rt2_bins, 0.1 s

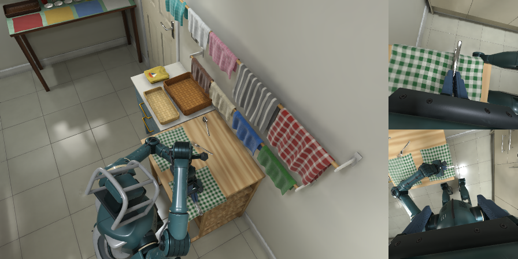R 286 -36 522, 0 0 -100, 0 -100 0, 110. L 389 9 49, -1 -43 -90, -100 3 -1, 5. Base. Camera 72 -460 1510, 30 50 -81, 88 -48 3

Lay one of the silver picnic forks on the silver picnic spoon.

0 128 128 128 128 128 128 0 128 130 126 128 128 128 244 128 128 128
